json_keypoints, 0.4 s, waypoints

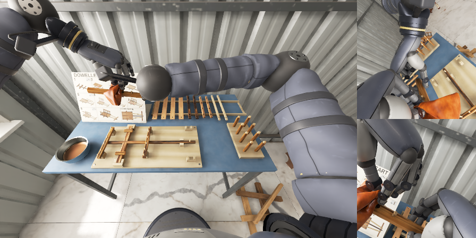R 521 76 315, 34 30 -89, 94 -10 32, 12, tips 13 32 124, 23 59 125, 6 59 125, -10 43 56, -22 41 51. L 518 146 361, 16 -6 -99, 11 99 -4, 0, tips 14 -40 125, 22 -51 126, 5 -50 126, -12 -46 122, -27 -83 109. Base. Camera 130 -10 579, 68 -8 -73, -11 -99 0
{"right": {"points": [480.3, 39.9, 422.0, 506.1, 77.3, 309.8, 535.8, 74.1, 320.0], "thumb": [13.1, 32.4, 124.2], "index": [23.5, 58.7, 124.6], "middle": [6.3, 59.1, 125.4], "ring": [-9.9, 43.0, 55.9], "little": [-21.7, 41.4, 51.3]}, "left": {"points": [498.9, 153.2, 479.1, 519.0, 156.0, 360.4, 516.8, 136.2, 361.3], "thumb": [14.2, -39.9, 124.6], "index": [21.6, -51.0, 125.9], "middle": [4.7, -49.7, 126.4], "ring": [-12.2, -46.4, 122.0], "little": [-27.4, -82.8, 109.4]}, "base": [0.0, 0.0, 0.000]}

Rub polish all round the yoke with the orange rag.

{"right": {"points": [457.6, 39.3, 425.7, 514.2, 74.8, 325.5, 531.0, 72.8, 336.3], "thumb": [15.4, 52.5, 117.2], "index": [21.9, 50.1, 121.9], "middle": [5.6, 47.4, 119.7], "ring": [-10.2, 42.5, 56.0], "little": [-21.0, 40.5, 52.1]}, "left": {"points": [504.5, 150.3, 484.7, 517.1, 153.6, 364.9, 517.1, 133.7, 366.1], "thumb": [18.5, -68.4, 111.4], "index": [19.0, -31.3, 117.0], "middle": [5.0, -39.8, 121.2], "ring": [-12.2, -46.6, 122.0]}}
